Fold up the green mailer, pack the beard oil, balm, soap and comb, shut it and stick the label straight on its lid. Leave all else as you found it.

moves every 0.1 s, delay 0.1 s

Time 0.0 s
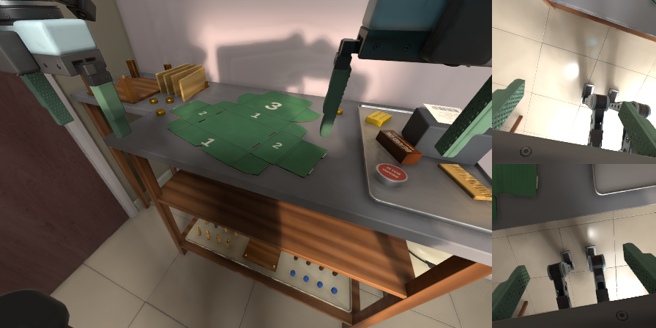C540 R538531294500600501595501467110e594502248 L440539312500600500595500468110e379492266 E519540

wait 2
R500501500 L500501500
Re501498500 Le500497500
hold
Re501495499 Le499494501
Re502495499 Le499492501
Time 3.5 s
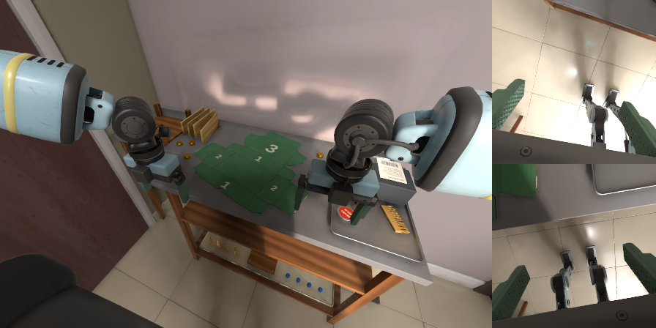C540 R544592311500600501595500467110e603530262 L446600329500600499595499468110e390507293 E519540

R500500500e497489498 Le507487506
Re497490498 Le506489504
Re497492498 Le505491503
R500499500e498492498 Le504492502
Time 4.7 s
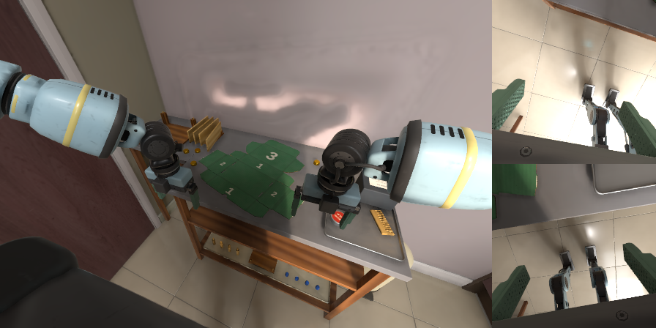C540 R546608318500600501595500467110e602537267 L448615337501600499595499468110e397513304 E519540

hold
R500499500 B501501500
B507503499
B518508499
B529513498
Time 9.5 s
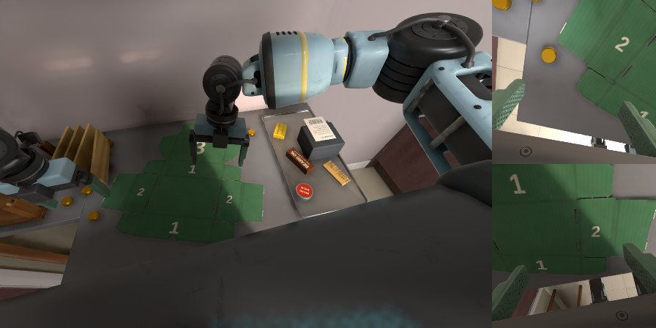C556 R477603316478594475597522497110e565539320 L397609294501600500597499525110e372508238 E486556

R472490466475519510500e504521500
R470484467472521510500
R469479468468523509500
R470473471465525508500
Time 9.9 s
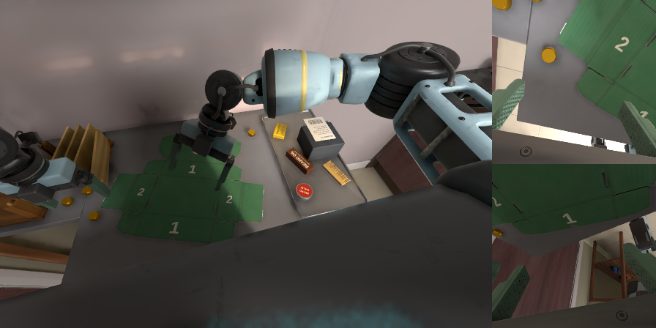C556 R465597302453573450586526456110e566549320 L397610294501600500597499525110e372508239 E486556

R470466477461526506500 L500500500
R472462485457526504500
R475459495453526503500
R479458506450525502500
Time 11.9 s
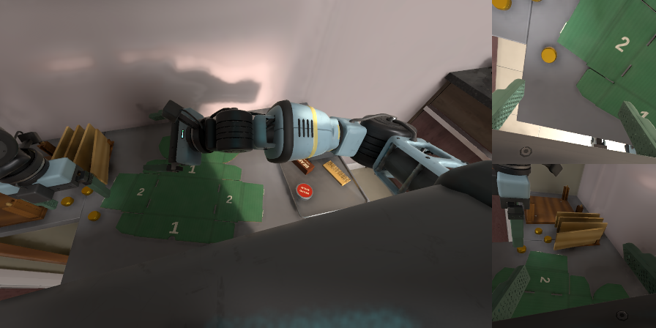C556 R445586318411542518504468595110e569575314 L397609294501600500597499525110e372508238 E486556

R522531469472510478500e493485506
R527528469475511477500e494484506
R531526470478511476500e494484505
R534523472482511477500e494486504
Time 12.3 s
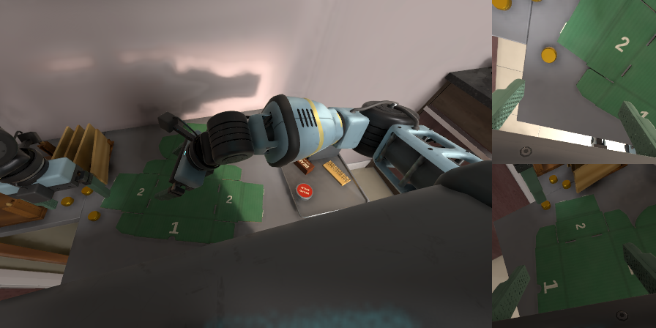C556 R456599304433574509516503599110e567568317 L397609294501600500597499525110e372508239 E486556

R536519474486511477500e494487504
R537515477489510478500e494488504
R537512480491510479500e495488503
R536509483493510479500e495489503
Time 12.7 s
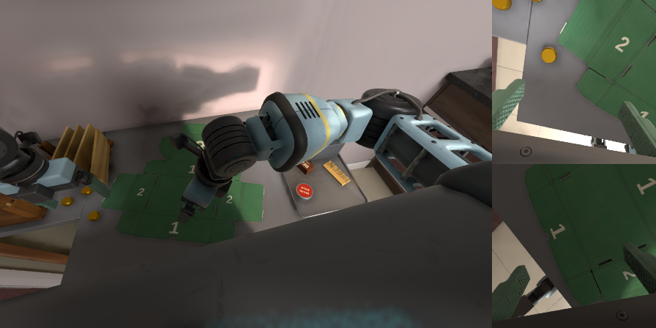C556 R470605294458591502533513594110e566564318 L397609294501600500597499525110e372508238 E486556

R534506486495508481500e495490502
R532504488497507483500e496492502
R529502490498506485500e497492502
R525501492499506487500
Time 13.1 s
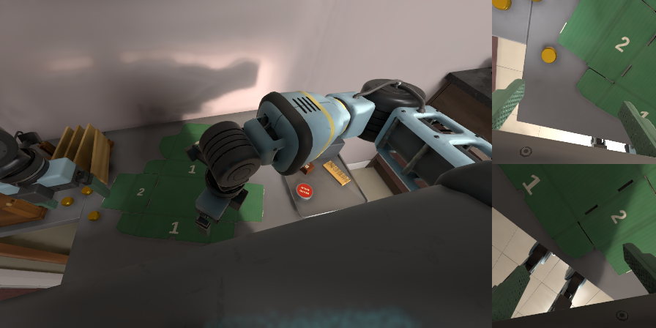C556 R487608288487599499549507587110e564559319 L397609294501600500597499525110e372508238 E486556

R521500494500505489500
R516499496500503492500
R512499498500502494500
R508500499500501496500
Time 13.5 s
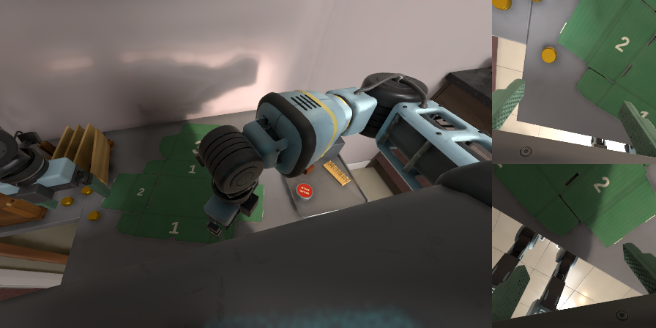C556 R494608286500600500554500584110e563557320 L398609294501600500597499525110e372508238 E486556

R503500499500501498500
hold
hold
hold
hold
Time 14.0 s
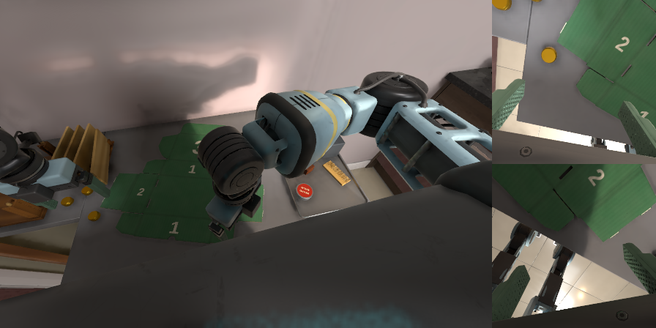C556 R495608285502600500555499584110e563557320 L397609294501600500597499525110e372508238 E486556

L499499500
L496497500501499500500
L493494499
L491493498501498500500
L489491498502497500500
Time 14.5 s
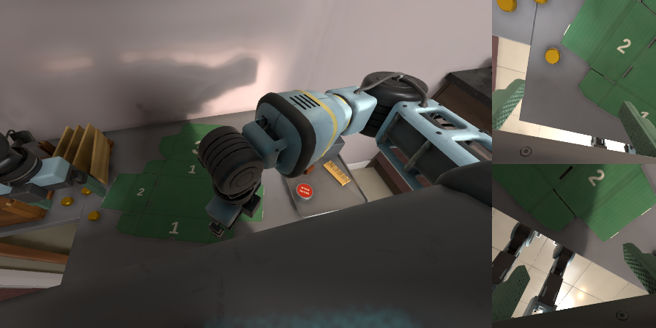C556 R495608285502600500555499584110e563557320 L395607294501600501596499527110e371507235 E486556

L487489498503497500500
L486487497503497499500
L484486495503497499500
L483485494504497499500
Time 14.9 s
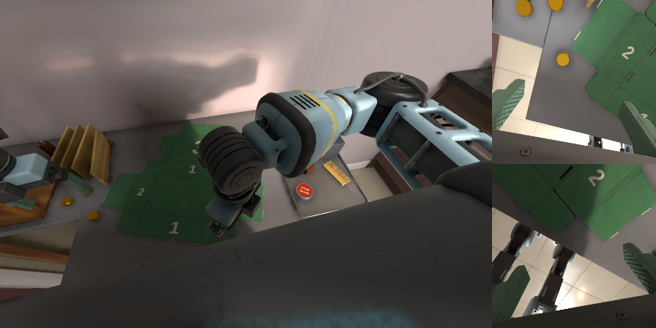C556 R495608285502600500555499584110e563557319 L389602292502600506595496531110e368508226 E486556

L484486494504497498500e490509473
L485486493504496497500e490511471
L485486492504496497500e490514470
L487486492505497496500
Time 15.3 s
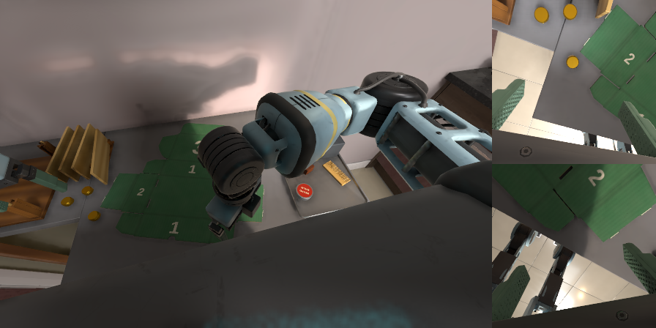C556 R495608285502600500555499584110e563557320 L383596290505599512593491535110e364511216 E486556

L490488492505498495500
L492490492505498495500
L495490494506499494500
L499491496507500493500
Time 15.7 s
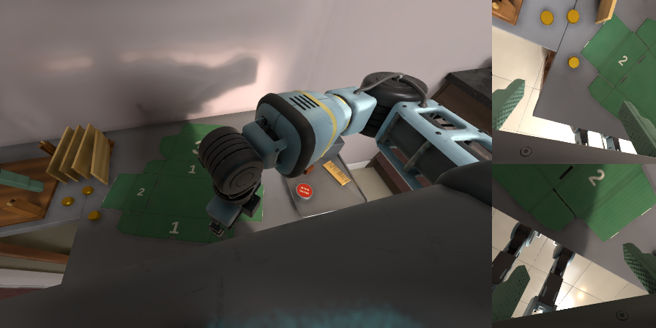C556 R495608285502600500555499584110e563557320 L379591287513597521591479537110e360523200 E486556

L503493497507501493500
L507494499507503493500
L511494503507505492500
L514495506508507492500e500542498
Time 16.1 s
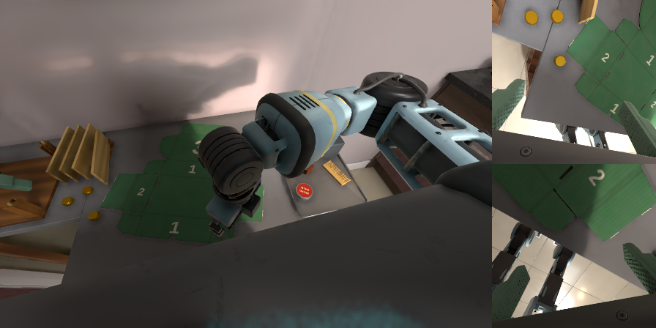C556 R495608286502600500555499584110e563557320 L381588286524592530589467531110e358536194 E486556

L516497507507509493500e500544502
L517508508506512496500e501538508
L518518508504516499500e502531513
L521523509503519500500e503529518
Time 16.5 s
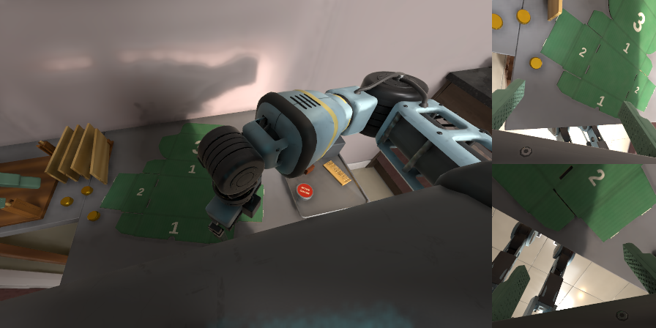C556 R495607285502600500555499584110e563557320 L388589289536587534590458513110e358553195 E486556

L523523511504520501500e503525521
L527522512504521502500e503521523
L530518512505522502500e504519526
L532514513505523503500e505516528
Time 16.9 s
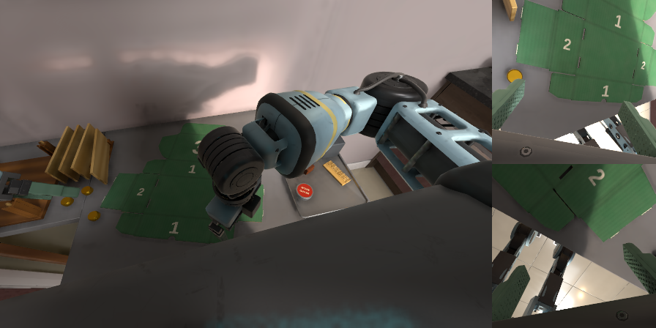C556 R495608285502600500555499584110e563557320 L400598294544586526590460481110e359565204 E486556

L533515513505524504500e506513531
L533512513505524504500e506509532
L533511512505524505500e507506533
L532508511505524506500e507502533
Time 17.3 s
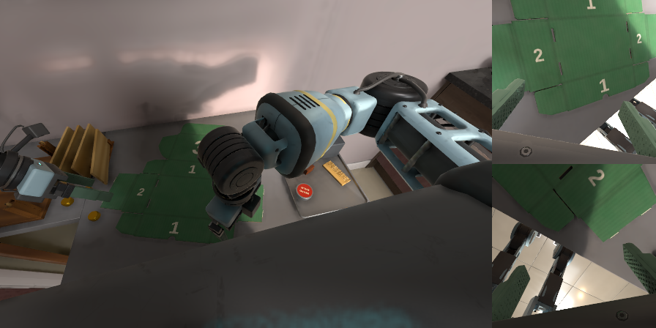C556 R495608285502600500555499584110e563557319 L415604300547587516578467447110e362571217 E486556

L530506510506524507500e508498533
L528506508505524507500e508497532
L525504508505523508500e509494531
L522504507504522508500e509492529
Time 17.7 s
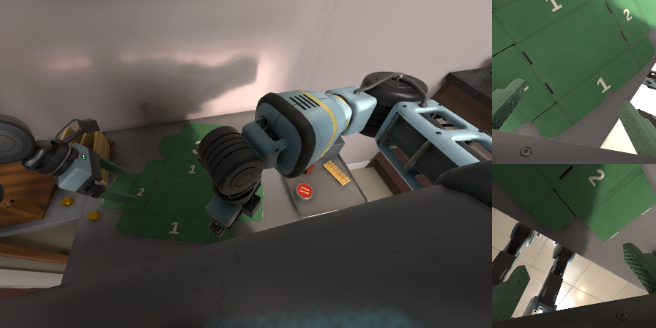C556 R495608285502600500555499584110e563557320 L429607304540591506552482417110e367570235 E486556

L519503506504521508500e508489527
L516504505504520508500e508489525
L514502504504518509500e508488523
L511501504503517508500e509487521
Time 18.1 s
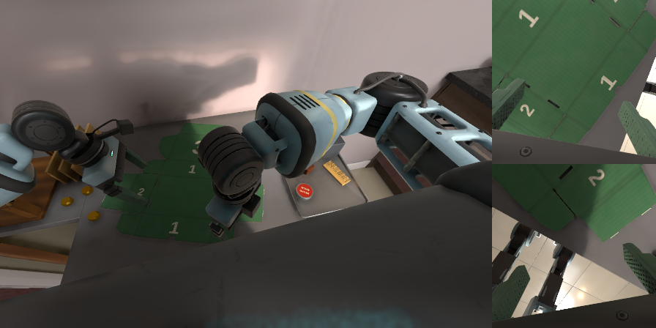C556 R495608285502600500555499584110e563557319 L436608306531595501528492404110e369566244 E486556

L509501504502516508500e508487519
L506501504502513508500e508487517
L505501502502512507500e507489513
L503500502502511506500e506489511
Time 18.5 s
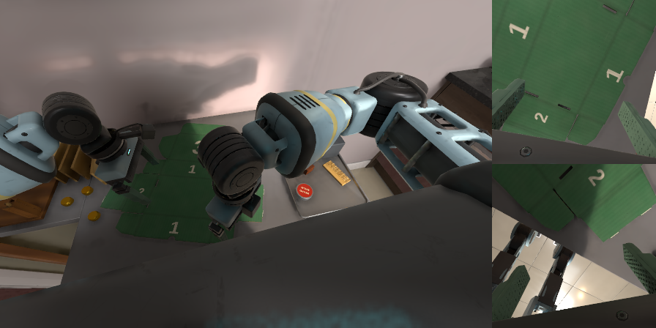C556 R495608285502600500555499584110e563557320 L439609308518598499507498400110e373561253 E486556

L502501502501509505500
L501500502501507505500e504493508
L501499502501505504500
L500500501500504503500
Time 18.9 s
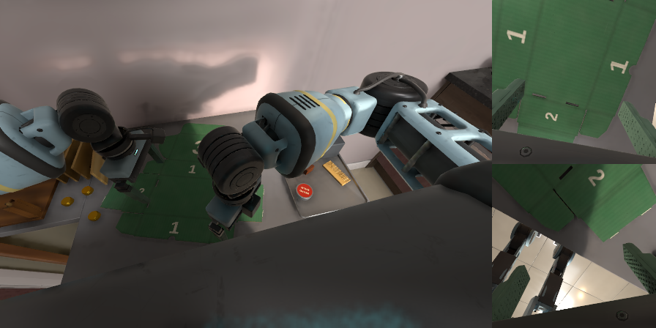C556 R495608285502600500555499584110e563557319 L440609309510599499494500400110e375557257 E486556

hold
L500500500
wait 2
R501511504500500500478 L500513501500500500489e500502500
R501522507500500500460 L500526501500500500479
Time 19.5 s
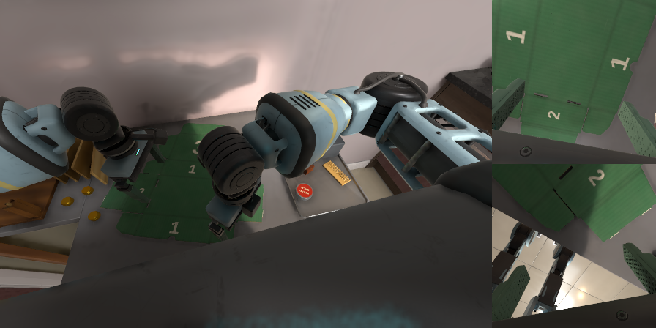C556 R495608285502600500555499584110e563557320 L440609309509600499491500400110e376556258 E486556

R501526509500500500466 L500531501
R500525509500500500460 L500530501501501500489
R500525508500500500474 L499531500
R501525508501500500466 L499531500500500500489
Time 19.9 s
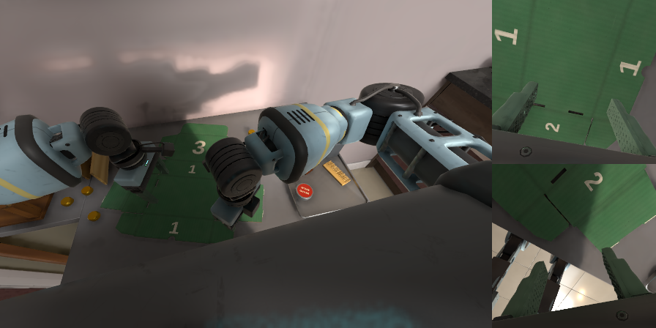C556 R495619289502600499555499584050e566564318 L440623309509600499490500400079e377563258 E486556

R501525509 L500530501
R500525509500500500469 L500529501
R500525509 L500523500
R500524508 L500515500
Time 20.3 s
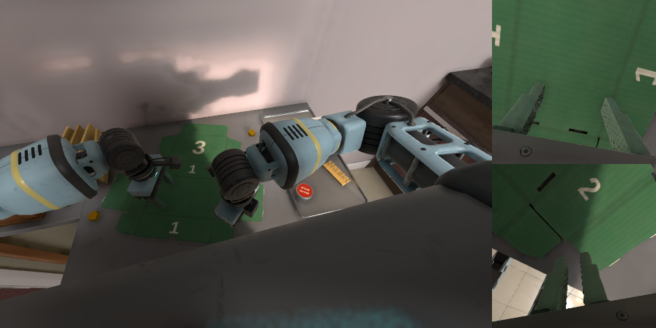C556 R496629293502600500555499584009e567568317 L440634310509600499490500400068e379567257 E486556

R501519505 L500510500
R501514501500500501500e501504498 L499508500
R500512500 L499507500
R500510501 L500507500
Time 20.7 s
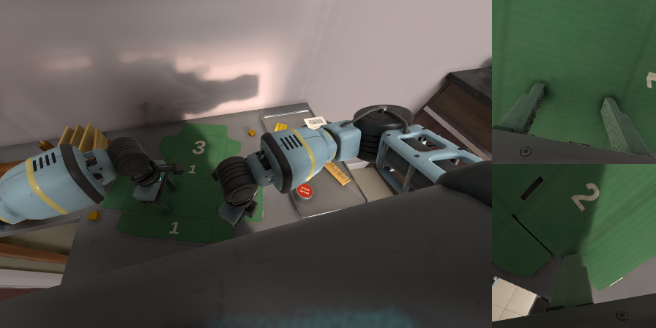C556 R496638295502600500555499584000e568572316 L440640310509600499490500400067e379570257 E486556

R500507500 L500508499
hold
hold
R505503504500498500500 L504508498500498500500
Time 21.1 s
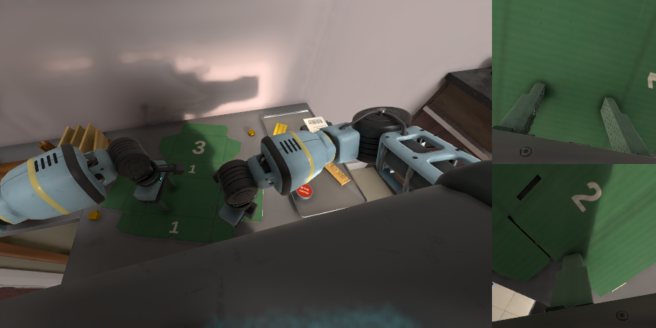C556 R496640295501600500555499584000e568573316 L440640310509600500490501400067e379570258 E486556

R510503508500496500500 L509508497500496500500e503502503
R514504510500496499500 L513508496499495499500
R515504511500496499500 L515507496499495499500
R515504511500496499500 L515507495500495499500
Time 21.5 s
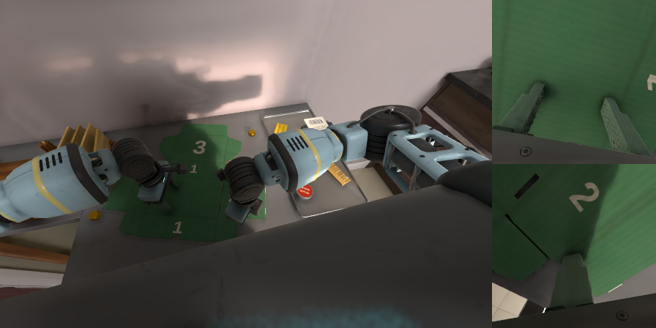C556 R500640297501600500550500587000e572572316 L443640310507600500496501400067e381570259 E486556

R515504511500496499500 L515507495500495498500
R515504511500496499500 L515507496499495498500
R515504511500496499500 L515507496500495498500
R516504511500495499500 L515507496500495499500
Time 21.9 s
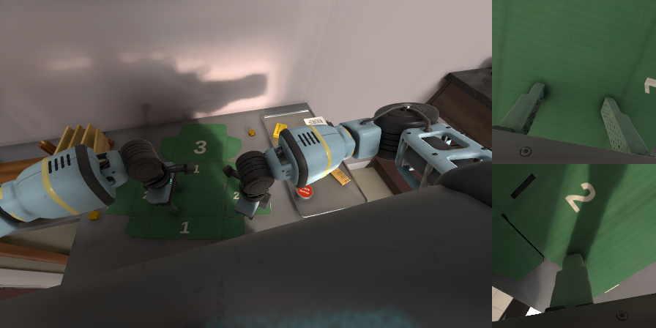C556 R505640301500600500544500590000e578570315 L448640309508600501503501400067e383571261 E486556

R515504510500496498500 L513507496500495499500
R510504507500498498500 L509507497
hold
hold
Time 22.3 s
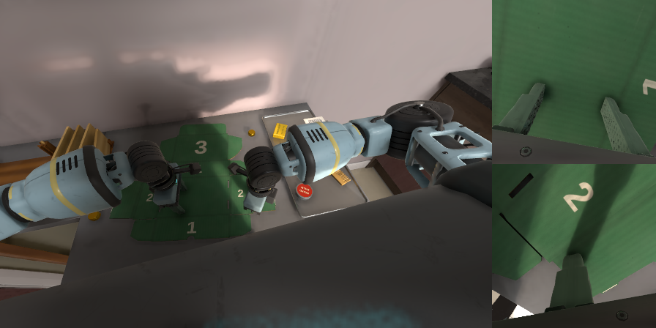C556 R509640304501600500539500592000e583569315 L451640308508600501508501400067e384572262 E486556

hold
R504504501500500499500 L504507495500499499500
R505504500500499499500 L504507492500498499500
R505504499500498499500 L504507491499497499500
R505502498500498499500 L504507491
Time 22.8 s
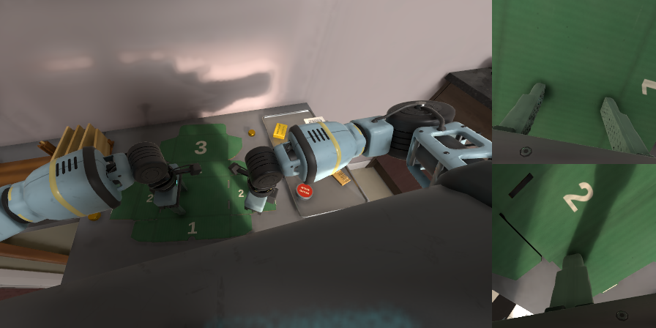C556 R509640304500600500538500593000e583568314 L452640306508600501509501400067e384573261 E486556

R504496495 L503507492500498499500
R501490489e497494503
R497491480500502499500e492497503
R496499472500503499500
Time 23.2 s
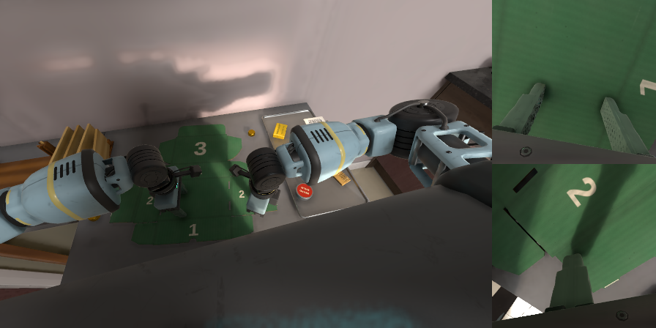C556 R510638301501600500536499593000e583567314 L452639305509600502511501401067e383573260 E486556

R497505476
R499508485500501500500
R499510493
R499511498
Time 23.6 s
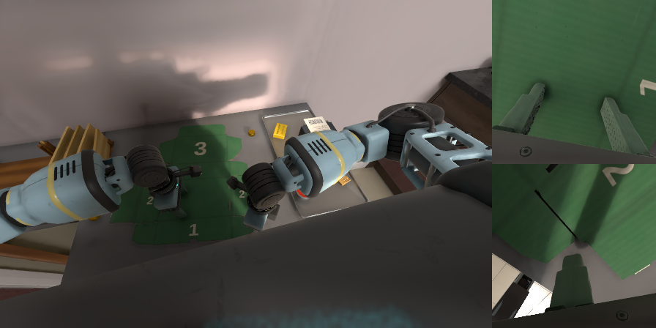C556 R509639292502600500539499592000e580570314 L452640305509600502511501401067e383573260 E486556

R500507500
hold
hold
L500502499
L500498501
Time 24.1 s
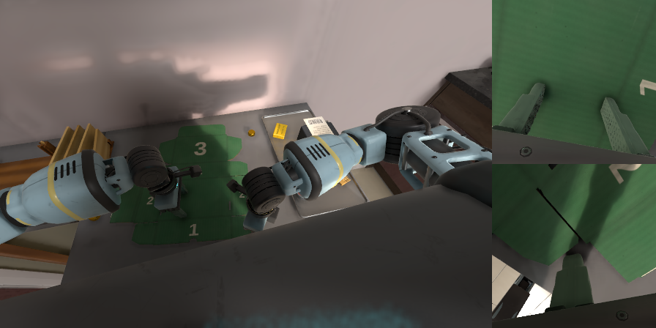C556 R509641291501600501539499592000e580571314 L452640305509600502511501401067e383573260 E486556

L500498504
L499500507500500500500
L499505505
L500508502
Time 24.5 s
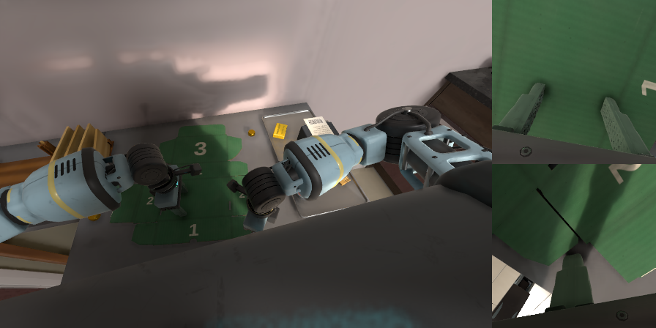C556 R509641291501600501539499592000e580571314 L452639306509600501511500401068e384573261 E486556

R497504500 L500511500
R495502500 L500513500
R493501500 L500514500
R494501501
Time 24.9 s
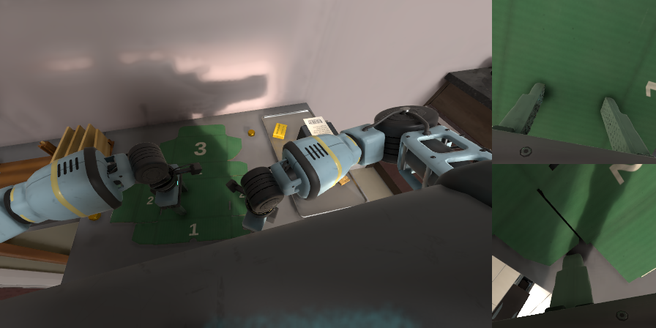C556 R508641292502600501539499592000e578572315 L452640307509600502511501401067e384573262 E486556

R496498501
R496494501
R495488501
R493484501
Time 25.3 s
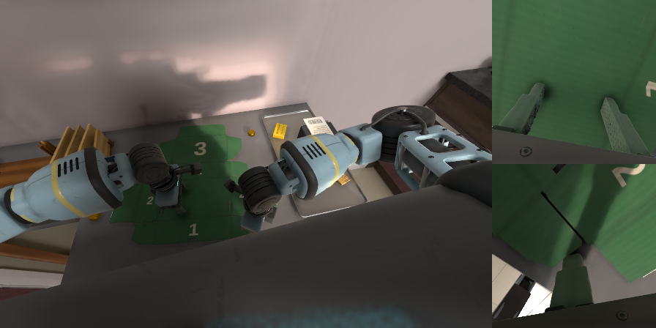C556 R507640291502600501540499592000e577571315 L452640307508600501511501401067e384573262 E486556

R490481501
R487480501
R483482500500496501500
R481486500500491501500e482489505
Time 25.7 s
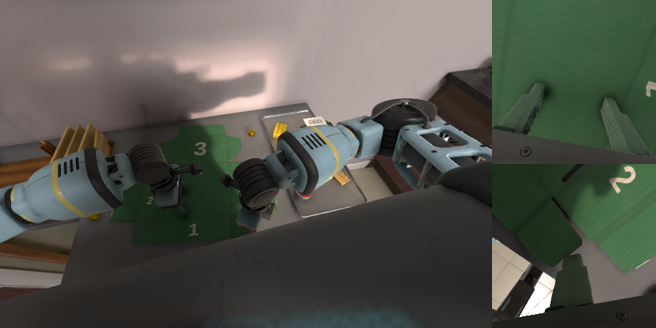C556 R504631291503600501539499592000e573567317 L452640307508600501511501401067e384573262 E486556

R477490499499488502500
R475496499499488502500
R475500500500488501500
R475502500500487501510
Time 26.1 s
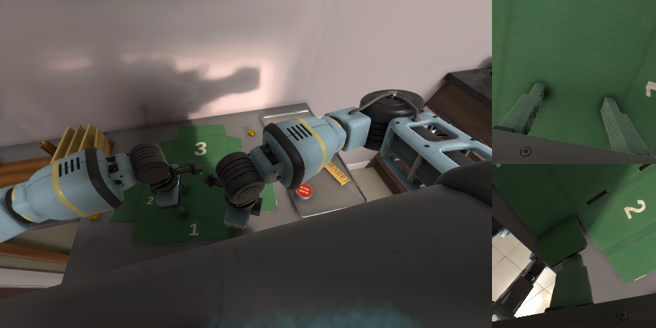C556 R496628290501600500525499597000e567565319 L452640307508600502511501401067e384573262 E486556

R476506500499487501507
R477509500499486501512
R480512500500486501500
R481515500500487501520
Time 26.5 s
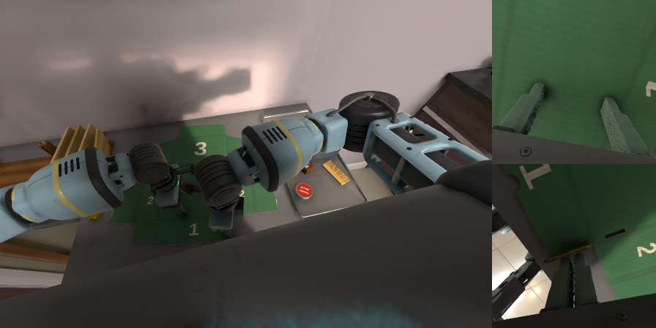C556 R485630290500600500502500600011e555567318 L452640307508600502511501401067e384573262 E486556

R483517500500492500500
R486516500500497500504
R492513501
R497510501500500501520
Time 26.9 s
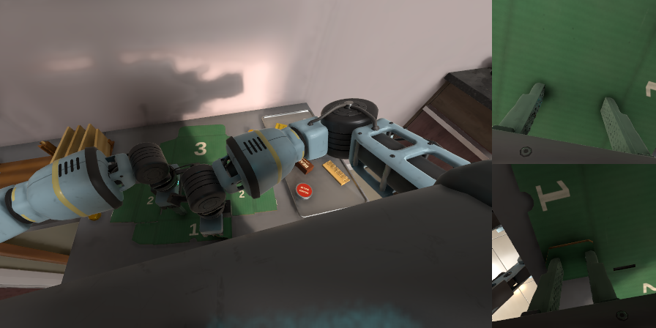C556 R479636289500600500492500600028e549569316 L452640307508600502511501401067e384573262 E486556

R501504501499500501500
R503497501497500501526
R504494502497500502500
R504494501497500502527e510495503
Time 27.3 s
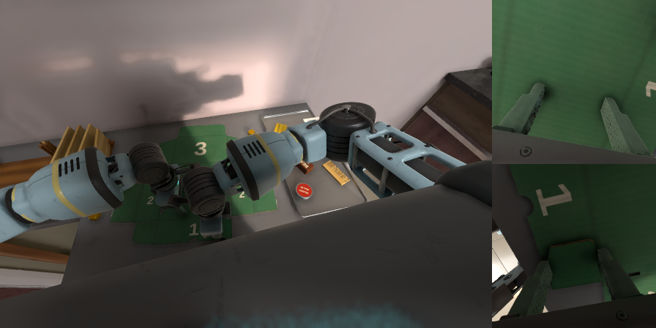C556 R479638289499600498492502600062e550571316 L452640307508600502511501401067e384573262 E486556

R504495501496500502500e510495503
R507495501496500502508
R516495502
R523495504
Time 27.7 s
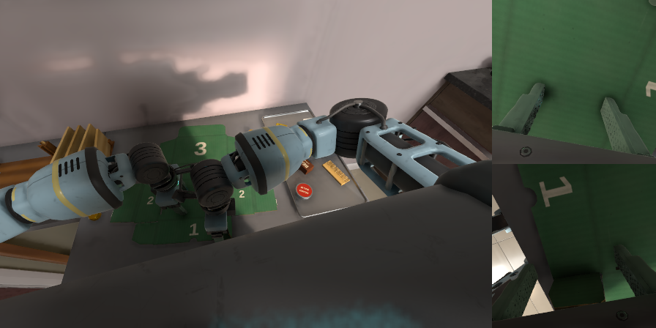C556 R482635289495600493491507599090e558569317 L452640307508600502511501401067e384573262 E486556

R518495509
R509494515
R502489518
R499485518
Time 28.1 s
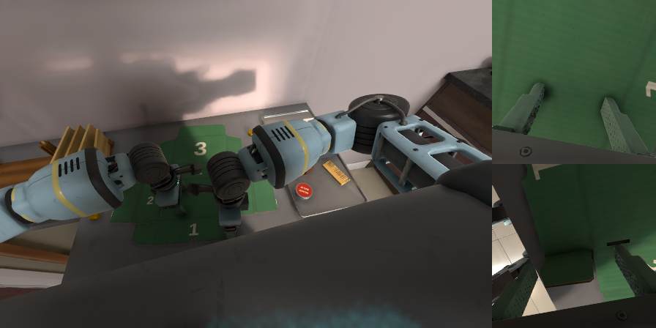C556 R488632292495600493491506599090e564567318 L452640307508600502511501401067e384573262 E486556

R498485522
R498487526
R497491529
R497495532501501500500
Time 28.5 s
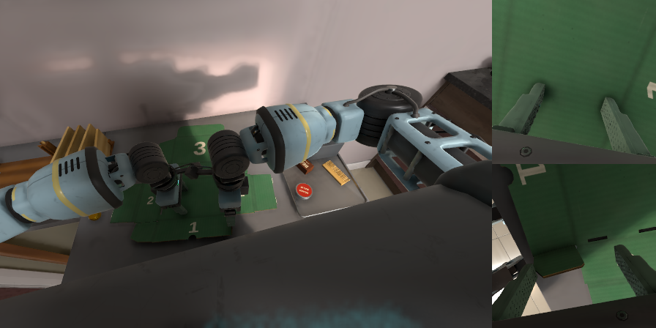C556 R488625299495600492491508599091e565563319 L452640308508600502512501401067e384573262 E486556

R497501533
R497507531
R498511527e498499501
R498514523
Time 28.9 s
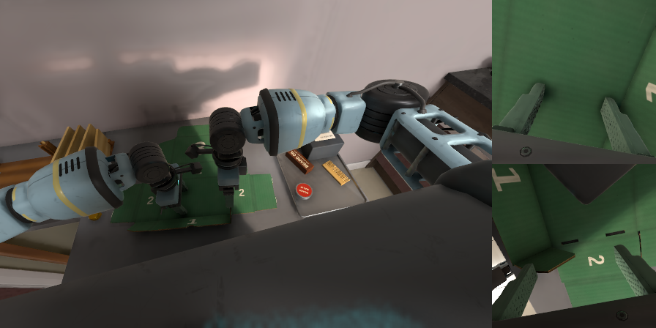C556 R487623311495599491492509599091e566561320 L452640308508600502512501401067e384573262 E486556

R499516519
R499517516
R500514509
R500511503
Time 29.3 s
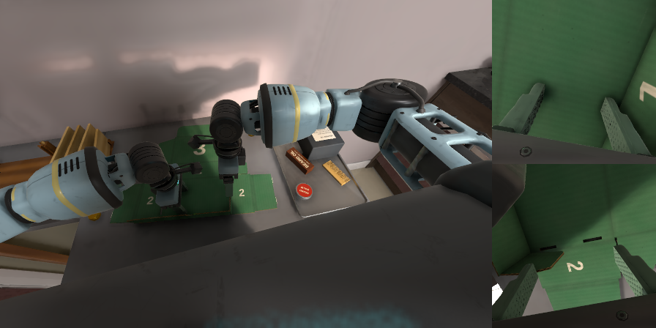C556 R486625319495599490492509599090e565561320 L452640307508600502512501401067e384573262 E486556

hold
R501507499503500499489
R503495495
R505483493502501500476
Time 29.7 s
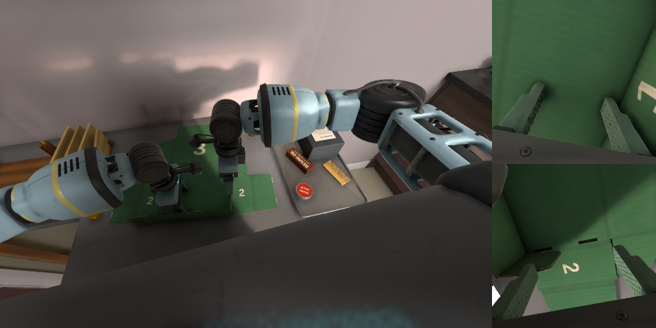C556 R486625320495599491492509599082e565561319 L452640307508600502512501401067e384573262 E486556

R510482501503505499500
R516490511503509498473
R521499519503512497500
R523506523503514497474
